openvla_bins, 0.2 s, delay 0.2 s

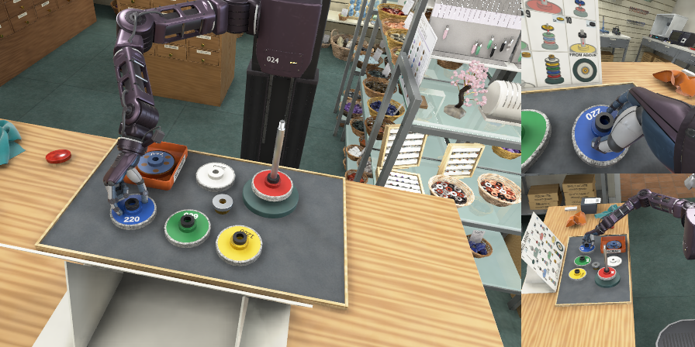R -289 70 826, 26 92 30, -74 39 -55, 31, tips 13 9 105, 13 69 105, 6 36 63, -9 34 56, -18 33 50. Base. Camera 661, 10 -75 -66

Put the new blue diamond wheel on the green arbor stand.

128 128 128 128 128 128 24 129 139 126 129 118 126 129 128 125 128 128 126 128 129 127 128 128 128
